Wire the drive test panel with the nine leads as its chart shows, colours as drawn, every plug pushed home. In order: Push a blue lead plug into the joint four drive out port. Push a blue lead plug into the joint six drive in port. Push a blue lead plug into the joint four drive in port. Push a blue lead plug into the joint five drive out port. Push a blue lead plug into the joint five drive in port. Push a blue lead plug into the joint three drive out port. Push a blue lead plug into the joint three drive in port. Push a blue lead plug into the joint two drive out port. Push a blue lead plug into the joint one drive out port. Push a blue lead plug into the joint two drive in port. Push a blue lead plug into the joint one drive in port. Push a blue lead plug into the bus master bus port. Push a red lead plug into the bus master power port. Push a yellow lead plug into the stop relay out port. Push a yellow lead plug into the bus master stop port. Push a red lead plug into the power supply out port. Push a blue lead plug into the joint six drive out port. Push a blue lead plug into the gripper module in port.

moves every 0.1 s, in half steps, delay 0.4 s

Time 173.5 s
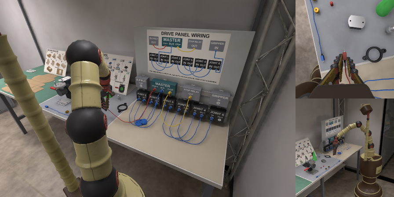C533 R423660474485598512565500576013e448540374

R571454523500556498500
R571456523500556500500
R571456523500556500500
R571456523500556498500
R571458525500556498500
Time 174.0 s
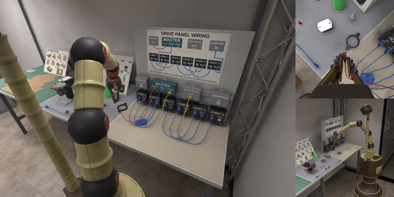C533 R442649481493598518595501532013e453537372

R570458527500554498500
R568468528500548498500
R564474530502538498500
R552492531502522500500
R540504531502510500500
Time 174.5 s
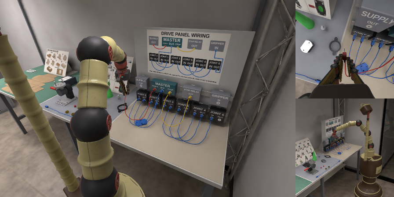C533 R461638488503598518598500481013e457538374

R525512524
R511510515
R504504504
hold
hold
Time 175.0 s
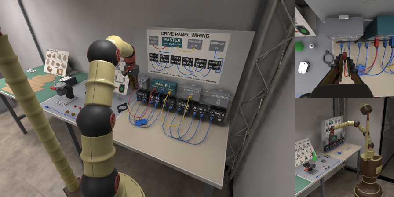C533 R476635497508598516588500453013e462542383

hold
hold
hold
hold
hold
